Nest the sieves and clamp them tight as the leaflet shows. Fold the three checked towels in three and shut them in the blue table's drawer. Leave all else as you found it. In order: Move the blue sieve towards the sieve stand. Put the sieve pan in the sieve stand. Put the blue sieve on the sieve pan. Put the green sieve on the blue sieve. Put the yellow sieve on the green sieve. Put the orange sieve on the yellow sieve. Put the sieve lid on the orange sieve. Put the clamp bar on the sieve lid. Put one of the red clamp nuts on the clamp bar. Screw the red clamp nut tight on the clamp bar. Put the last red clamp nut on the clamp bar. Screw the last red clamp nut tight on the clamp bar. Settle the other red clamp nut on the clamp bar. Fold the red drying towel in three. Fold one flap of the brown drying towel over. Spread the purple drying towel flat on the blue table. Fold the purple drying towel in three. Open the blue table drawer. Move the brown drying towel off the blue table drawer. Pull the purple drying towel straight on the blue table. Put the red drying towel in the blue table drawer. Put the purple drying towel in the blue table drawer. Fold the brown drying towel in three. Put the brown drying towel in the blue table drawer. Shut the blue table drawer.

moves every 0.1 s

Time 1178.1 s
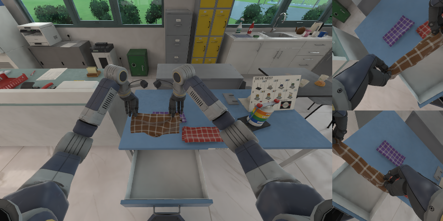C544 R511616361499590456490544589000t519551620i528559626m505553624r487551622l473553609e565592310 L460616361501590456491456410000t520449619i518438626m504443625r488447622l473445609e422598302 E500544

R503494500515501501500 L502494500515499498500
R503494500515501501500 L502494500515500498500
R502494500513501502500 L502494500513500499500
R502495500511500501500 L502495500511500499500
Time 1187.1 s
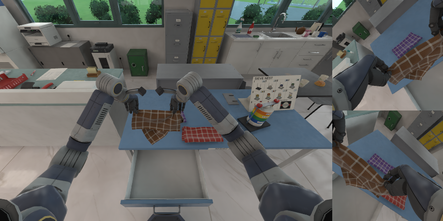C544 R512613363496599485490514598000t519551620i528559626m505553624r487551622l473553609e572599305 L461613363504599486491486401000t520449619i518438626m504443625r488447622l473445609e418606295 E500544

R500500497 L501499497 B501500500
R501499495 L501499495 B503500500
R501499493 L501499493 B506501500
R501500492 L501500492 B508501500
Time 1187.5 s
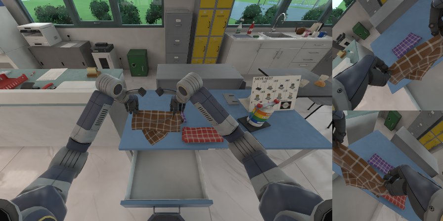C544 R512613361495599486490514599000t519551620i528559626m505553624r487551622l473553609e572600305 L461613361504599486491486401000t520449619i518438626m504443625r488447622l473445609e417606295 E500544

R501500491 L500500491 B509501500
R502499488 L501500488 B511501501
R502499486 L502499486 B512501501
R502500485 L502499485 B513501500
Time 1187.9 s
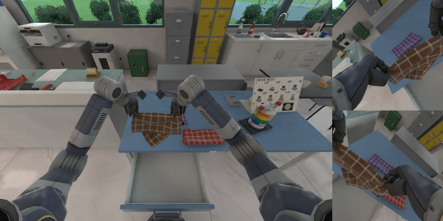C544 R513613357495599486490514599000t519551620i528559626m505553624r487551622l473553609e573602303 L462613357504599486491486401000t520449619i518438626m504443625r488447622l473445609e417608293 E500544

R502500484 L502499484 B514502500
R502499483 L502499483 B515502500
R502499483 L501500484 B516502500
R502499484e504502497 L502500484 B516501500
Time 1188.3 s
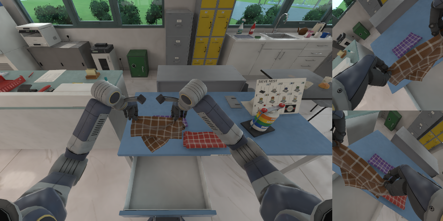C544 R514613350495599486490514599000t519551620i528559626m505553624r487551622l473553609e575605301 L462613350504599486491487401000t520449619i518438626m504443625r488447622l473445609e417611290 E500544

R502500484e504502498 L502500483 B516501500
R502500483 L503499483 B515501501
R502499482 L503499483 B515502501
R502499484 L502499484e497501496 B514502500
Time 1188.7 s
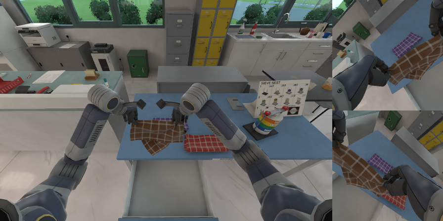C544 R514613343495599486490514599000t519551620i528559626m505553624r487551622l473553609e576606299 L463613343504599486491487401000t520449619i518438626m504443625r488447622l473445609e417613288 E500544

R501499485500500499500 L501499485499500500500e497501496 B514502500
R501499487 L501499487 B512501500
R502500489 L501499488 B511501500
R502500490 L501500489 B509501500
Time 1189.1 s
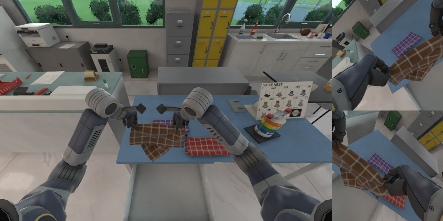C544 R515613338496599485490514599000t519551620i528559626m505553624r487551622l473553609e577608297 L464613338504599485491486401000t520449619i518438626m504443625r488447622l473445609e417614286 E500544

R501499491 L502499491 B507501500
R501499493 L501499494 B505500500
R501499495 L501499495 B504500500
R501499497
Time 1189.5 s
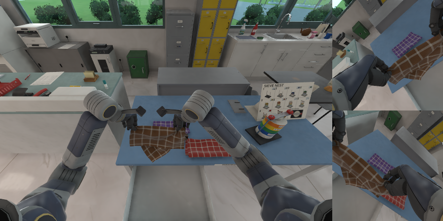C544 R515613335496599486490514599000t519551620i528559626m505553624r487551622l473553609e577609297 L464613335504599485491486401000t520449619i518438626m504443625r488447622l473445609e417615285 E500544

hold
hold
hold
hold
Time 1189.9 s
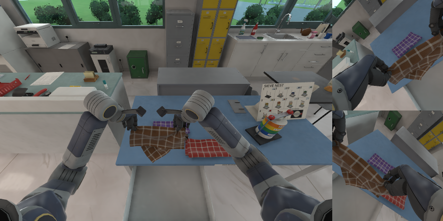C544 R515613335496599485490514599000t519551620i528559626m505553624r487551622l473553609e577609297 L464613335504599485491486401000t520449619i518438626m504443625r488447622l473445609e417615285 E500544

hold
hold
hold
hold
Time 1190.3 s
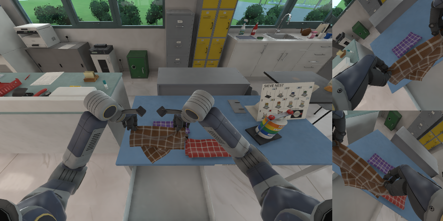C544 R515613335496599485490514599000t519551620i528559626m505553624r487551622l473553609e577609297 L464613335504599485491486401000t520449619i518438626m504443625r488447622l473445609e417615285 E500544

hold
hold
R499502497 L499502497
R496506494499500500500e504499499 L496506494e493502492
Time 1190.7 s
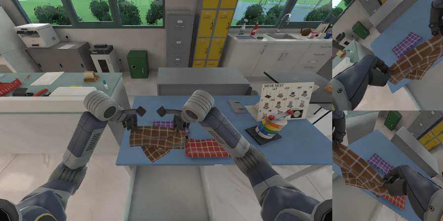C544 R515613335496599485490514599000t519551620i528559626m505553624r487551622l473553609e577609297 L464613335504599485491486401000t520449619i518438626m504443625r488447622l473445609e417615285 E500544

R493513489e506499499 L492513489499500500500e486502484
R490518485498500500500e502504495 L489518485498500500500e484505478
R486523482497500500500 L487523482497500500500e486509472
R484526481497500500500 L486526481497501500500e493514466
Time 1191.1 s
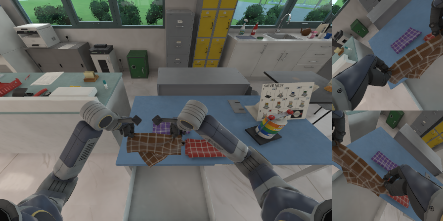C544 R512619330496598483490517598000t519551620i528559626m505553624r487551622l473553609e577611295 L460620330504599483491484402000t520449619i518438626m504443625r488447622l473445609e411618275 E500544

R485527482497500500500 L485527483497501500500e500517465
R486527486497500499500 L486527486496501500500
R488528492496500499500 L487528492495500501500
R489529498495500500500 L488529498495500501500
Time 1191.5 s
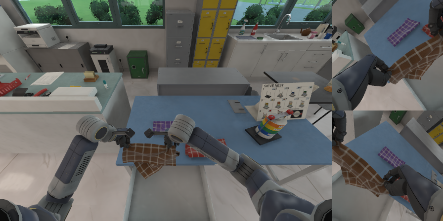C544 R505633324497597477490523597000t519551620i528559626m505553624r487551622l473553609e574616291 L453633324503597476490477403000t520449619i518438626m504443625r488447622l473445609e412625261 E500544

R490528504494500500500 L490528504495500501500
R492527509495500500500 L492527509495500501500
R494525513496500500500 L495524513496501501500
R496522516497500500500e498497503 L497522517497501500500
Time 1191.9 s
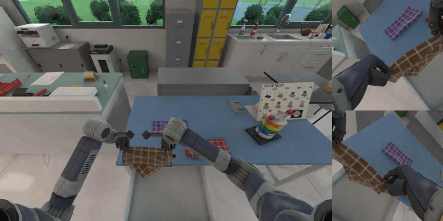C544 R501645327498595469490531595000t519551620i528559626m505553624r487551622l473553609e571619289 L449645327502595469490469405000t520449619i518438626m504443625r488447622l473445609e414627258 E500544

R499519520498500500500 L499519520498500500500
R501518522499500500500e495499503 L500518522498500500500
R501518522499500500500e493501502 L500517523
R500518523499500500500 L500517523
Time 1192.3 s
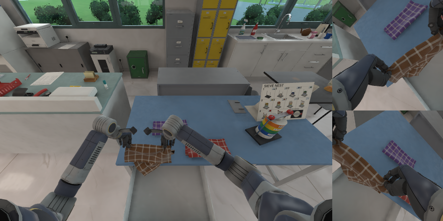C544 R500654337498594466490534594000t519551620i528559626m505553624r487551622l473553609e570618291 L449654337502594466489466407000t520449619i518438626m504443625r488447622l473445609e413624264 E500544

R500517523 L501517522
R501516523 L501517523
R501516523 L501516523500500501500
R501516523 L501516523
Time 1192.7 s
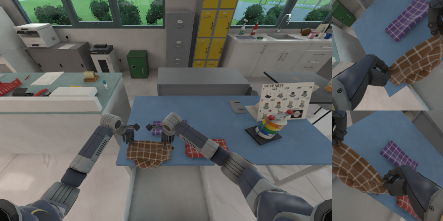C544 R500662347498594465490535593000t519551620i528559626m505553624r487551622l473553609e567616293 L449662347502594465489465407000t520449619i518438626m504443625r488447622l473445609e414622271 E500544

R501516523 L501516522501500500500
R501516522 L500516522
R500516521502500501500 L500516521502499500500
R501515521 L501516520
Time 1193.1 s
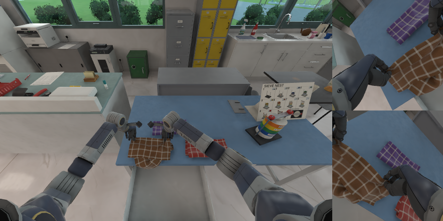C544 R500668356498594465490534593000t519551620i528559626m505553624r487551622l473553609e563614296 L449668356502594465489466407000t520449619i518438626m504443625r488447622l473445609e416619278 E500544

R501515520502500500500 L501515519502500500500
R501515519502500500500 L500514520503500500500
R501515517502500500500 L500514518
R501514516503500500500 L501514516502500500500
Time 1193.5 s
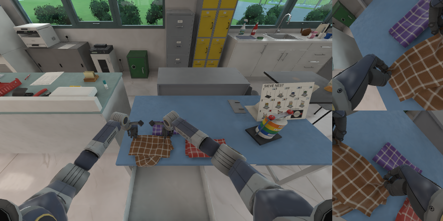C544 R500675365498595467490532594000t519551620i528559626m505553624r487551622l473553609e558611299 L449675365502595468490468406000t520449619i518438626m504443625r488447622l473445609e419617284 E500544

R500512515 L501512514503500500500
R500511512503501501500 L500511512
R501509509 L500509510502500500500
R502507507502500500500 L501507507502500500500
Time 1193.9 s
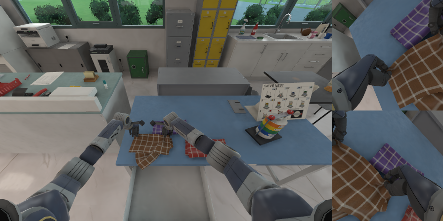C544 R500682372497596471490529595000t519551620i528559626m505553624r487551622l473553609e553609301 L449682372502596471490471405000t520449619i518438626m504443625r488447622l473445609e422615288 E500544

R501504505 L501505504
R500503503501500500500 L501503502501500500500
hold
L500499500501499500500
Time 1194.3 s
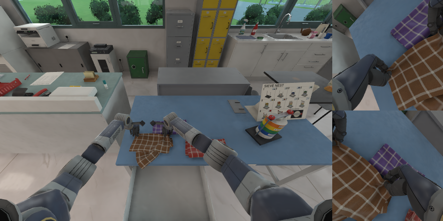C544 R500683374498596472490528596000t519551620i528559626m505553624r487551622l473553609e551608302 L449684374502596472490472405000t520449619i518438626m504443625r488447622l473445609e423615289 E500544

hold
hold
hold
hold
R501500499 L501500499
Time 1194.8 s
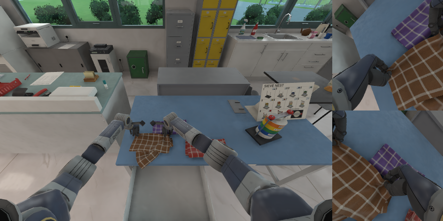C544 R500683374498596472490528596000t519551620i528559626m505553624r487551622l473553609e551608302 L449683374502596472490473404000t520449619i518438626m504443625r488447622l473445609e423615289 E500544

R501500500 L501500500
hold
R501499500 L501499500
hold
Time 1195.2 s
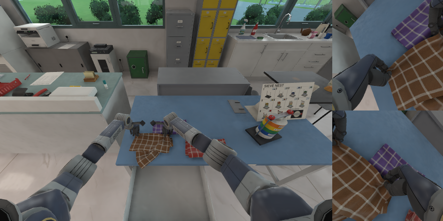C544 R500684375498596472490528596000t519551620i528559626m505553624r487551622l473553609e550608302 L449684375502596472490473404000t520449619i518438626m504443625r488447622l473445609e423615289 E500544

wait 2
R501499498
R501499498501500500500 L500499498
R501499497502500500500 L500499497502500500500
R501500496504500500500 L500500495504500499500
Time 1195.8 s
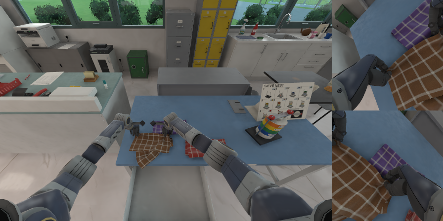C544 R500684375497596473490526596000t519551620i528559626m505553624r487551622l473553609e551608301 L449684375502596473490474404000t520449619i518438626m504443625r488447622l473445609e423615288 E500544

R502500493506501500500e513507495 L500500493506500499500
R501500492507501501500 L501500493507500499500t499482490i502524491m500508496
R500500492507500501500t499514493i492483493m500496498r500501500l500501500 L501500493507500500500t498489495i502520493m500506497
R500500493506500501500t497496501i493492497m499502500r500506500l499506500 L501500494506500500500t497492497i502518494m500505498
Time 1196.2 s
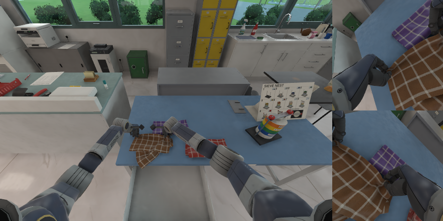C544 R500684373497598483491517598000t518552620i527559626m505553624r487551622l473553609e557613298 L449684373504598483490483402000t520450619i518438626m504443625r488447622l473445609e421620281 E500544

R501500495504500501500t497484504i495499499m499506501r500508500l499508500 L501499495504500500500t496498500i502514496m500503499r500498500l499498500
R501500497502500500500t497480505i497500499m500508502r500508500l499508500 L501499497502500500500t495510503i502506498m500498500r500493500l500494500
R500499498501500500500t498479504i497502499m500509502r500506500l500506500 L500500498501499500500t494517504i502501498m500495500r500491500l499491500
R500499499501500500500t499490501i499505500m500505501r500505500l501505500 L500499499501500499500t494516504i501500499r500493500l500493500
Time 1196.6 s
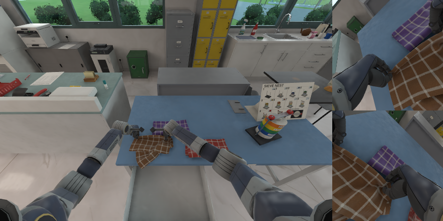C544 R500684372496599487491513599013t515533624i521560625m504561625r487561622l472563609e559615296 L449684372504599487491487401003t517459622i520441625m504441625r488441621l472440609e421622278 E500544

R501499499501500500500t500496500i500505500m500504500r500504500l501504500 L500499499501500499500t497514502i501494500m500494500r500493500l500493500e497498501
R501499498501500500500t500498500i501505501m500503500r500505500l500504500 L500499498501500500500t499507500i500495500l500495500
R501498498i500504500m500503500r500504500l500504500 L500498498t500505500i500495500m500495500r500495500l500495500
R501497498501500500500t500496500i500504500m500504500r500504500l500505500 L501497498501500500500t501503500i500496500r500496500l500496500
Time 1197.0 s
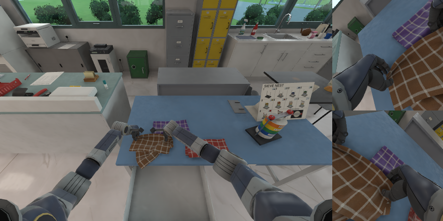C544 R500684372496599488491512599024t515528625i521566626m504566626r487567622l472568609e560615296 L449684372504599488490489401022t514472624i521435625m504435625r488434621l472432609e420622277 E500544

R501495498502500500500r500503500l500503500 L501494498502500500500t501503500i500497500m500496500r500497500l500497500
R500492498503500501500i500502500l500502500 L501491498503500500500t500503500i500497500r500498500l500498500
R500487498503500501500 L500488498503500500500t500502500
R501484498503500500500 L500484498503499500500r500499500l500499500
